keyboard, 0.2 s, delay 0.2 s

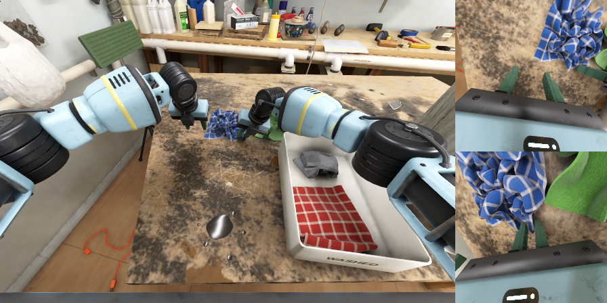R 55 459 509, -35 91 22, 93 36 0, 15. L -112 382 482, 4 93 37, 100 0 -9, 50. Base. Head 0 47. Camera 483, 0 73 68, 100 0 0

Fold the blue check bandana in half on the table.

R> x10
